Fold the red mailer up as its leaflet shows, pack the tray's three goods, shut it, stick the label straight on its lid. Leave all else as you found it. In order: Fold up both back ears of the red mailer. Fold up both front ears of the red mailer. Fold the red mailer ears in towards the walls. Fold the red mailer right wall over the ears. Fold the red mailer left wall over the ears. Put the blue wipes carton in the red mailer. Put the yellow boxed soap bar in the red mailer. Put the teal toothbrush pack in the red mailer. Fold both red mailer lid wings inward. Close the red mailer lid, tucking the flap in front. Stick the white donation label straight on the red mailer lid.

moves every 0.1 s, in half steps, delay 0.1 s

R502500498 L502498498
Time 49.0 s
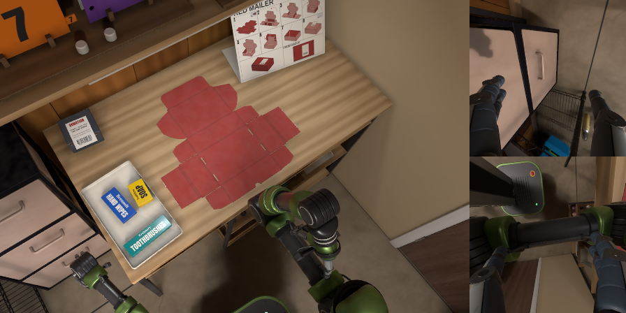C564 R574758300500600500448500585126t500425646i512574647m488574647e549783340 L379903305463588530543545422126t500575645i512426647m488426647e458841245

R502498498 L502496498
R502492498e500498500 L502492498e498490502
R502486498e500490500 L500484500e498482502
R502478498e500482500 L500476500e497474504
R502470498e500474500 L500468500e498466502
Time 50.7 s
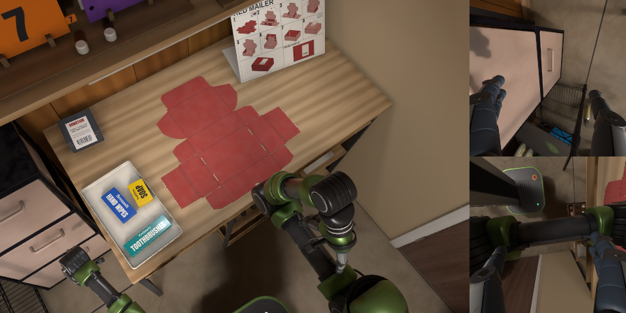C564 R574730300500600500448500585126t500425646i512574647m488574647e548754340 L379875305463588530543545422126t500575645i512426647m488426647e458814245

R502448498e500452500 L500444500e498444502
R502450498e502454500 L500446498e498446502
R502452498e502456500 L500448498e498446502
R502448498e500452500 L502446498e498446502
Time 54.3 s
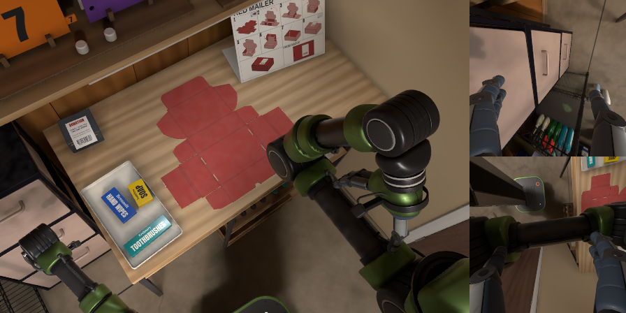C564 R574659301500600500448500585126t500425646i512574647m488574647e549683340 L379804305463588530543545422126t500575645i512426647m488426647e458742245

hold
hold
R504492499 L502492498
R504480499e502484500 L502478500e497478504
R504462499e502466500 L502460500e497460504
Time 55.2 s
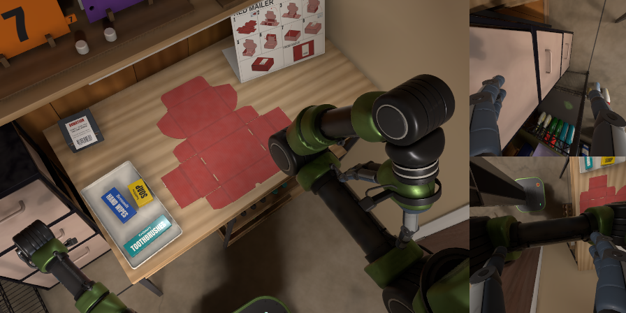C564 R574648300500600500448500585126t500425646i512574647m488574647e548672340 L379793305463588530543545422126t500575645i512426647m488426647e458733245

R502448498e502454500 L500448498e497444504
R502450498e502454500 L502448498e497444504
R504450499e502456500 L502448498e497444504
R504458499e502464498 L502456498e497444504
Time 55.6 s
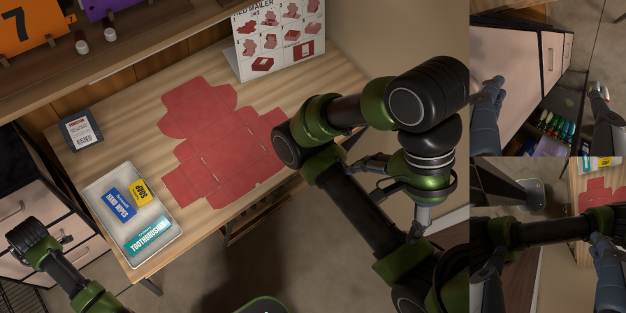C564 R574640300500600500448500585126t500425646i512574647m488574647e548664340 L379785305463588530543545422126t500575645i512426647m488426647e458724245

R504474499 L502472498e495458503
hold
hold
hold
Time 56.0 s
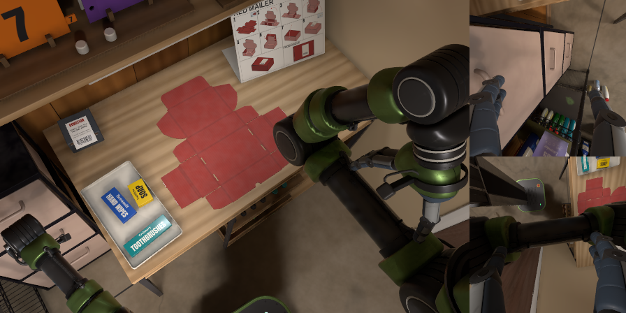C564 R574637300500600500448500585126t500425646i512574647m488574647e549661340 L379782305463588530543545422126t500575645i512426647m488426647e458719245

hold
hold
hold
R499496508485502490500 L514506512513480508500
R495494521469504479500 L527518524526458514500
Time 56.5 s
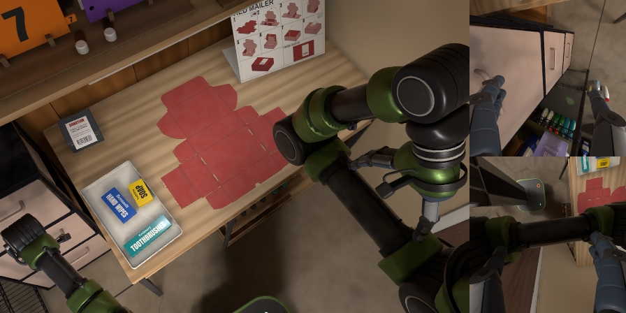C564 R574636301500600500448500585126t500425646i512574647m488574647e549661340 L379781305462588530544545422126t500575645i512426647m488426647e458720245

R493492535447506464500 L540526530536442517500
R496490542434506454500 L548524529538436516500
R499486544429506447500 L555522522539436510500
R502480543428506443500 L561522513540434506500
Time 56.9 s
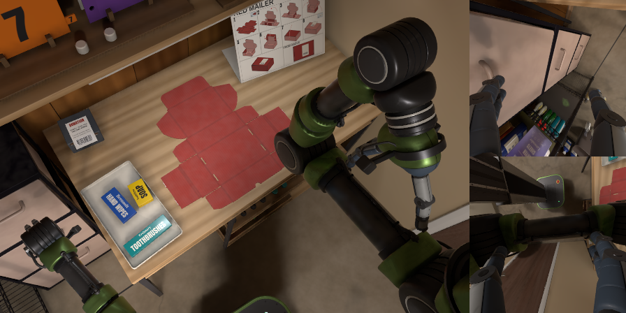C564 R573635306521593469455537581126t500425646i512574647m488574647e553678339 L385786310444577530560563450126t500575645i512426647m488426647e469728240

R504472543428504441500 L566522504540432500500
R501466545428500439500 L573522497541432496500
R500460553430498439500 L580520492542432490500
R497458562430494439500 L587522489541432484500
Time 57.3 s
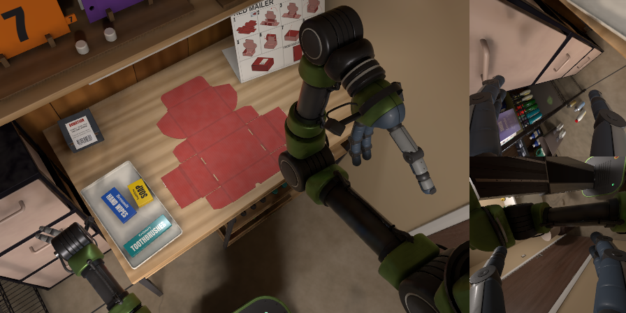C564 R574628314551553432481584551126t500425646i512574647m488574647e558694334 L397790311433571522572569499126t500575645i512426647m488426647e480735234

R493456576430492439500 L593522486542432478500
R487456587430488439500 L600522482540432474500
R481460600430484441500 L604522479539432469500
R475466612430480443500 L604520479535436467500
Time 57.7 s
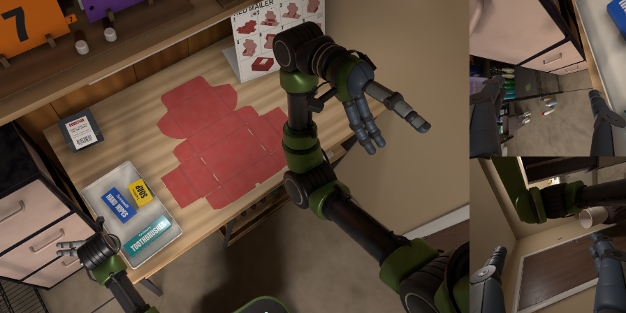C564 R572621326564507423509598517126t500425646i512574647m488574647e563706328 L412793309435575513573556539126t500575645i512426647m488426647e490740225

R467476625427478445500 L575514483526456476500
R462488634427474447500 L542506490514478486500
R456504643427472449500
R453518651426470453500
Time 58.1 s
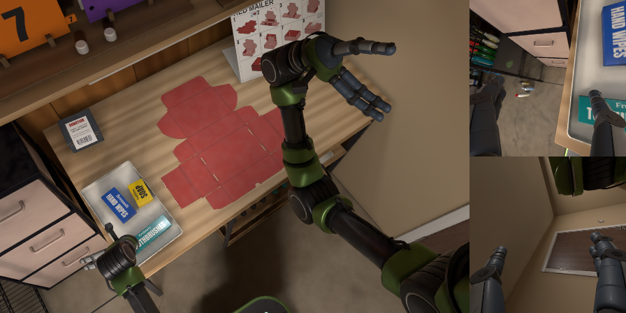C564 R567616348567456440541589479126t500425646i512574647m488574647e568715321 L424796306443581510567540563126t500575645i512426647m488426647e495741219

R449534652426470457500
R450548648427470461500
R451566640430470465500 L500498498
R452578634432470470500
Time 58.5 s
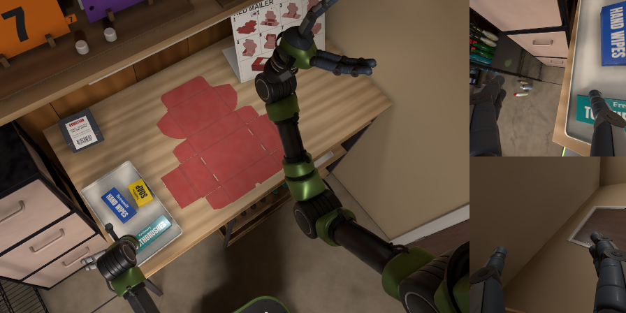C564 R557621376558421479566560456126t500425646i512574647m488574647e572723314 L424796306443582510567539563126t500575645i512426647m488426647e495741219

R453592626433470474500
R454602621433472476500
R455614611434474480500
R459622601434474482500
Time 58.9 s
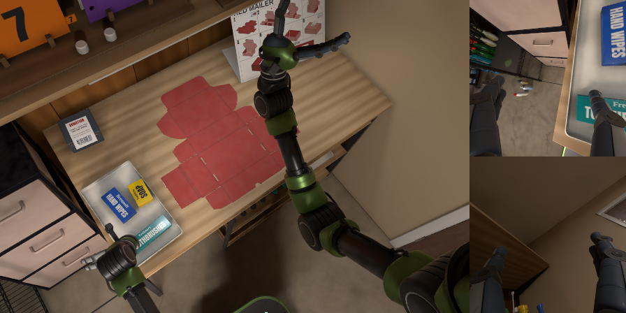C564 R548640402543414526583526451126t500425646i512574647m488574647e575728308 L424796306443582510567540563126t500575645i512426647m488426647e495741219

R460630591436476484500
R464638582436478484500
R465646570435480486500
R464656567435480486500t500488496
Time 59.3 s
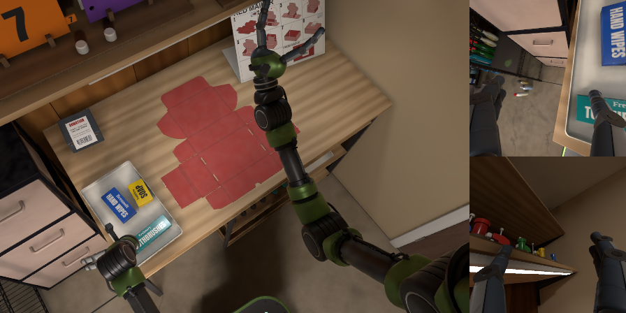C564 R542660415531425558590504456123t500433649i512574647m488574647e579731303 L424796306443581510567539563126t500575645i512426647m488426647e495741219

R473624549449484490500t500495498
R486594528463490492500
R496568514472494496500
R497558506476496496500
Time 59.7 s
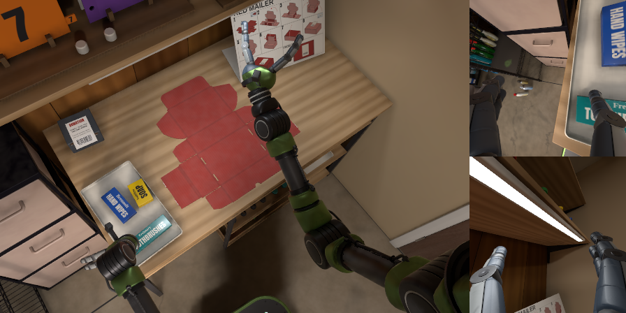C564 R537682424521443579593487466126t500424645i512574647m488574647e580734299 L423796307443582510567540563126t500575645i512426647m488426647e495741220

R495556507476496496500
R491580509468494495500
R488618512454492495500
R489648506444490494500
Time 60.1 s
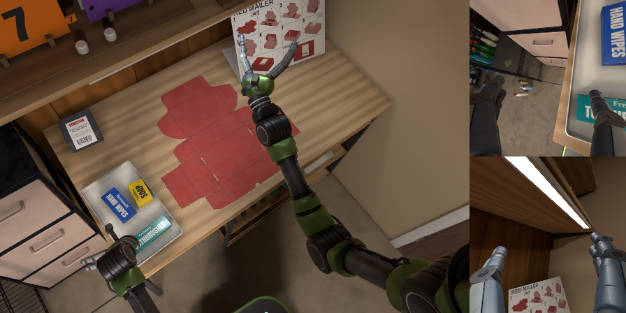C564 R536694426517456588594479472126t500424645i512574647m488574647e582735297 L424796306443582510567540563126t500575645i512426647m488426647e495741219

R490662497440490493500
R494664483438490493500
R498664473438492493500
R504662462439492491500
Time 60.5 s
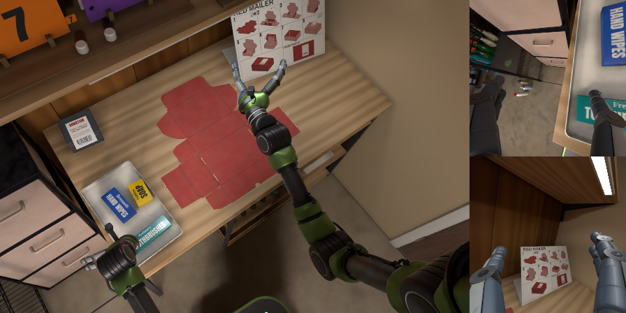C564 R534722426511489599594468486126t500424645i512574647m488574647e584737292 L424796306443582510567540563126t500575645i512426647m488426647e495741219

R507660453437494491500
R511658441437496491500
R514652431437498491500
R520648420439498491500
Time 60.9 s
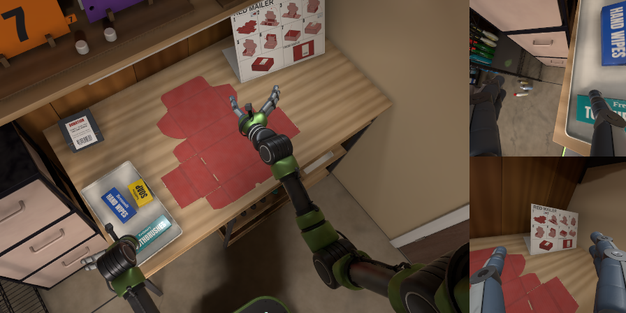C564 R535755416508529595592460505126t500424645i512574647m488574647e587739287 L424796306443582510567540563126t500575645i512426647m488426647e495741220

R525640411439500491500
R529634401437500489500
R532626394437502487500
R534612394441502487500
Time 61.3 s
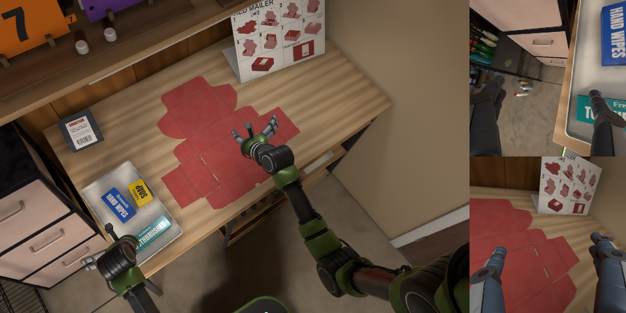C564 R539776402510557581590459518126t500424645i512574647m488574647e589740283 L424796306443582510567540563126t500575645i512426647m488426647e495741220

R535594400447502488500
R531570416457502490500
R524552431467502491500
R517532454479502495500
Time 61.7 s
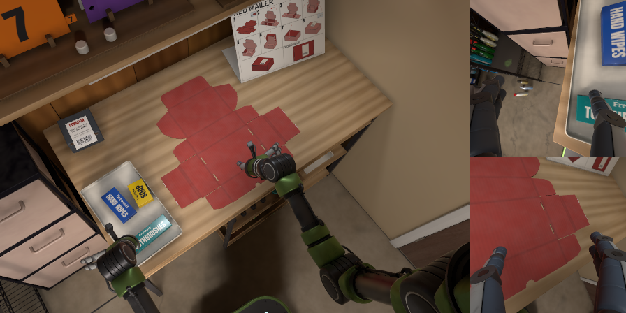C564 R544793386515578561587460529126t500424645i512574647m488574647e591741279 L424796306443582510567540563126t500575645i512426647m488426647e494741220

hold
hold
R503500496498500500500
hold
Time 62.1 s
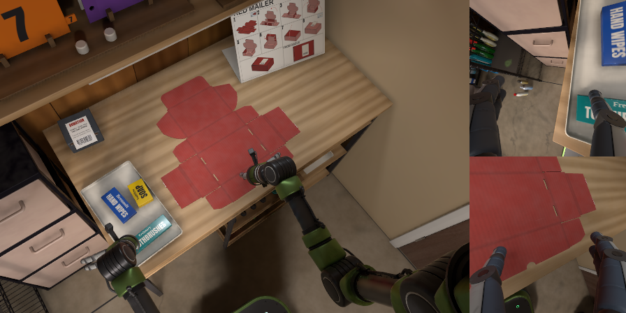C564 R546796381517581555586461531126t500424645i512574647m488574647e591741279 L424796306443582510567540563126t500575645i512426647m488426647e494741220

R500498498
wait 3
R500496498 L503498496
hold
hold
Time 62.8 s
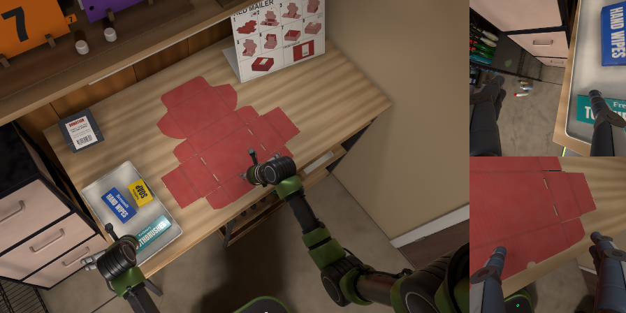C564 R546796381517582555586461531126t500424645i512574647m488574647e591741279 L424796306443582510567540563126t500575645i512426647m488426647e495741219

L500498498
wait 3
Lt500505497i500495497m500495497
Lt500515492i500485492m500485492
Lt500523485i500476486m500476486
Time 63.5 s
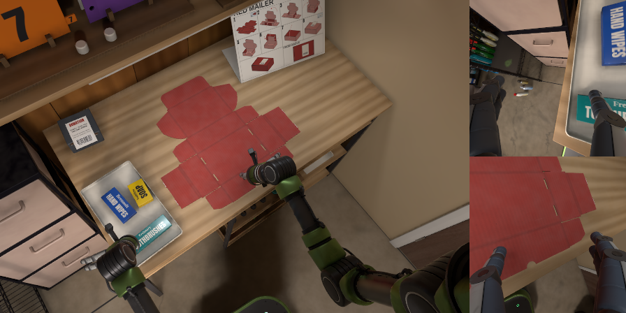C564 R546796381517582555586461531126t500424645i512574647m488574647e591741279 L424796306443582510567540563126t500580643i512422644m488422644e495741219

Lt500523484i500476485m500476485
Li500484488m500484488
hold
hold
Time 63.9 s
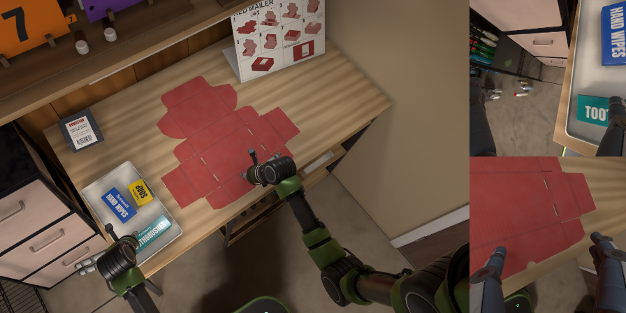C564 R546796381517582555586461531126t500424645i512574647m488574647e591741279 L424796306443582510567540563126t500601628i512399630m488399630e495741219

Lt500501499
hold
Rt500495497i500506497m500506497
Rt500485492i500516492m500516492
Rt500477486i500524486m500524486
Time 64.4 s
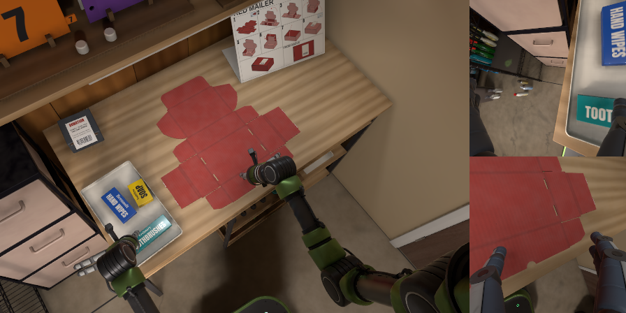C564 R546796381517582555586461531126t500422644i512576646m488576646e591741279 L424796306443582510567540563126t500603627i512398629m488398629e495741219

Rt500478484i500523484m500523484
Rt500485488
Ri500508493m500508493
Rt500497497
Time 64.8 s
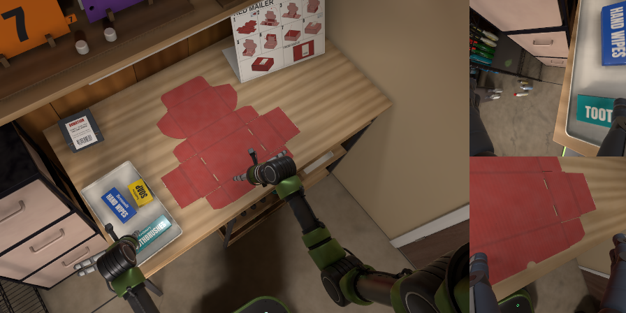C564 R546796381517582555586461531126t500399628i512600630m488600630e591741279 L424796306443582510567540563126t500603627i512398629m488398629e495741219

hold
B500499500
B503494501
B508486502
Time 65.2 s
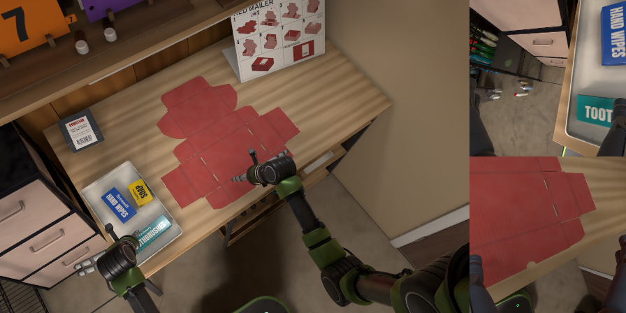C564 R546795381517582555586460531126t500397627i512602629m488602629e592741280 L424796306443582510567539563126t500603627i512398629m488398629e495741220

B513476504
B518466506
B522457507
B526451508
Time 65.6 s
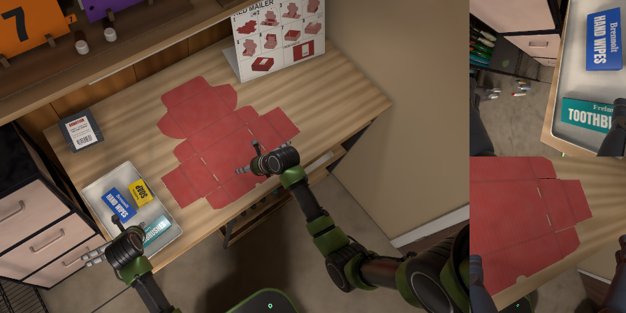C564 R551795394516581556586460533126t500397627i512602629m488602629e598741294 L430796317443582509566539564126t500603627i512398629m488398629e503741232

B529446509
B531442510
B532440510
B532441510
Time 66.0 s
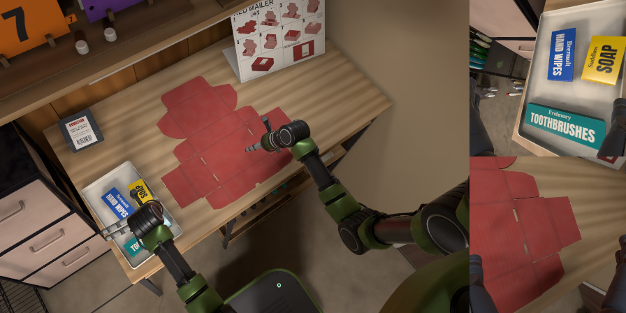C564 R560796418515582556585461535126t500397627i512602629m488602629e610741318 L441796338443582507564539566126t500603627i512398629m488398629e516741254

B531442509
B529445509
B527449509
B523455508
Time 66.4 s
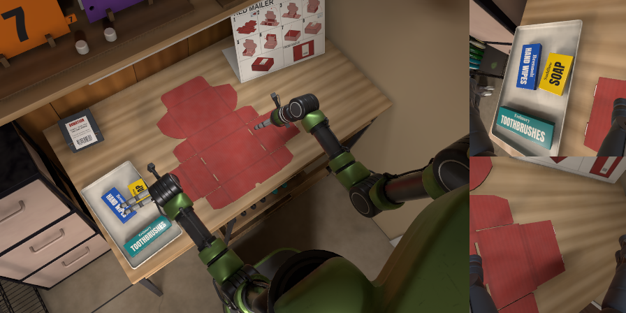C564 R569796444513582556584461538126t500397627i512602629m488602629e620741343 L453796360442581505562540567126t500603627i512398629m488398629e529741276

B519463506
B515472504
B510481503
B505490502
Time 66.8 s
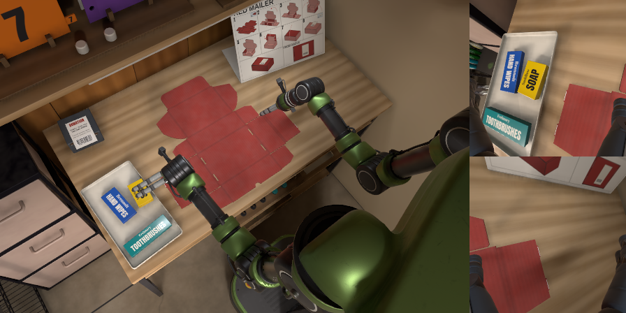C564 R572796454512582556583461539126t500397627i512602629m488602629e626741356 L457796369442581504561540568126t500603627i512398629m488398629e535742288

hold
hold
hold
hold
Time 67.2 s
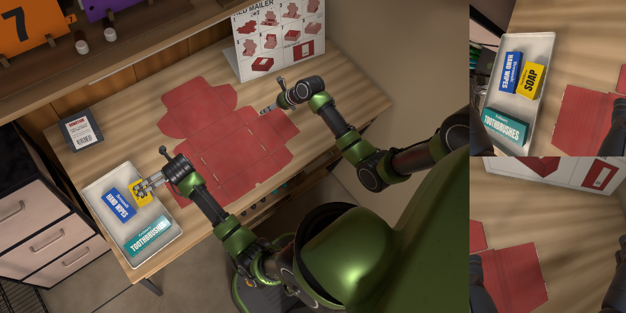C564 R572795454512582557583461539126t500397627i512602629m488602629e626741356 L457796368442582505561539568126t500603627i512398629m488398629e536741289

hold
hold
hold
hold
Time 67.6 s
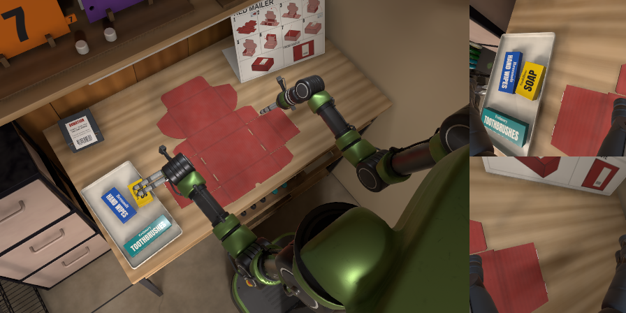C564 R572796455512582556583461539126t500397627i512602629m488602629e626741357 L457796369442582504561540568126t500603627i512398629m488398629e535741289

hold
hold
hold
hold
hold
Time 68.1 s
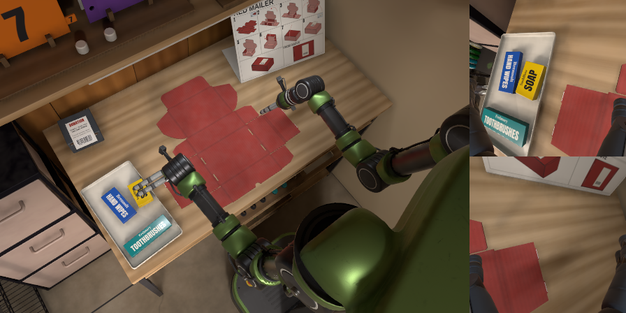C564 R572796455512582556583461539126t500397627i512602629m488602629e626741357 L457796369442582505561540568126t500603627i512398629m488398629e535741289

hold
R495506519 L484506515
R488516540 L468516531
R482524557500502500500 L454522545
R482526559 L454524546
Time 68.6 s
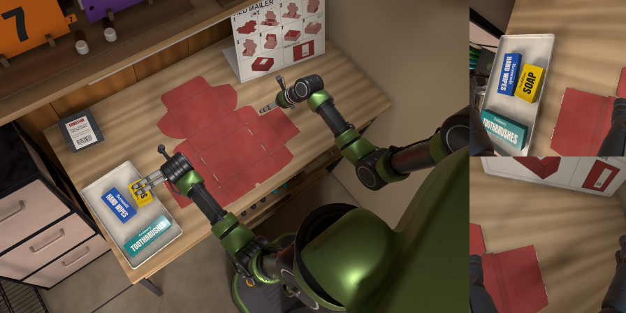C564 R571797458512582556583461539126t500397627i512602629m488602629e623740362 L454798372442582505561540568126t500603627i512398629m488398629e531740294

R486516542 L467516533
hold
hold
R503496497502500500500
